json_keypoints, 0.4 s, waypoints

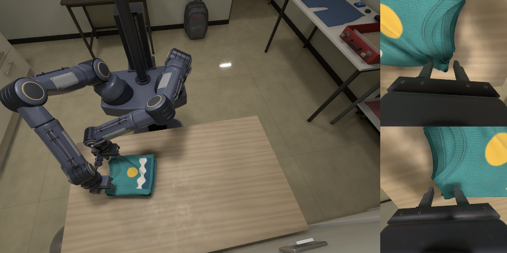R 530 -225 64, 1 4 -100, 18 98 4, 50. L 380 -197 64, 0 4 -100, -18 -98 -4, 50. Base. Camera 811 111 969, -51 11 -85, 18 98 1
{"right": {"points": [528.8, -229.9, 184.4, 523.4, -259.3, 63.1, 536.2, -190.9, 65.9]}, "left": {"points": [379.6, -201.3, 184.3, 373.7, -231.4, 63.1, 386.4, -162.6, 65.6]}, "base": [0.0, 0.0, 0.000]}

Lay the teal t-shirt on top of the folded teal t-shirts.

{"right": {"points": [526.9, -242.6, 184.8, 520.9, -275.5, 64.4, 533.6, -207.1, 65.2]}, "left": {"points": [377.8, -213.9, 184.3, 371.3, -247.3, 64.0, 384.1, -178.6, 64.6]}}
